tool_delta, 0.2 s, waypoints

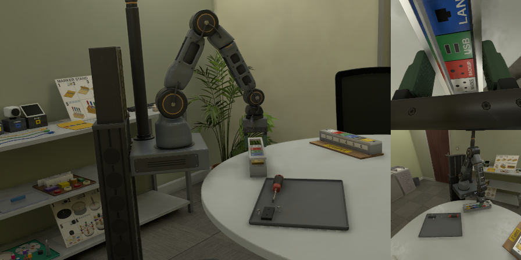R 215 400 1627, 1 100 0, -99 1 11, 60. Base. Camera 483, -1 20 98, 100 7 0

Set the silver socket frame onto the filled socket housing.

R502499515500500500496 B500500500
